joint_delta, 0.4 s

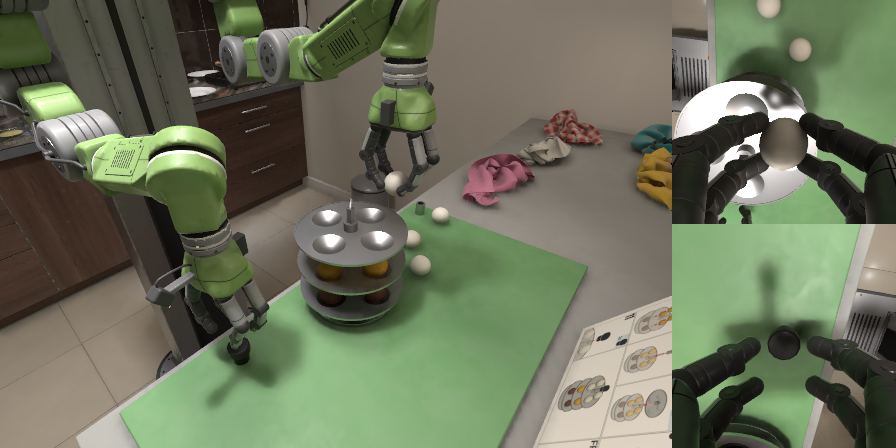R joints -6 -20 69 53 46 -129 -138, 481 -158 94, 0 0 -100, -98 -18 0, 35, tips 19 -25 147, 18 26 147, -18 25 147, -18 -25 147. L joints -8 9 76 30 65 -154 -102, 565 132 247, -1 1 -100, 100 10 -1, 22, tips 19 19 146, 18 -19 146, -18 -19 146, -18 18 146. Torso joints 826. Base. Camera 852 -306 503, -59 60 -55, 73 68 -3

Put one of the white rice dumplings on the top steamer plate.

R500496503502501499501501i500501500m500500500r500500500 L434647396449473537491485t500499500i500503499m500501500r500497498 B500500500
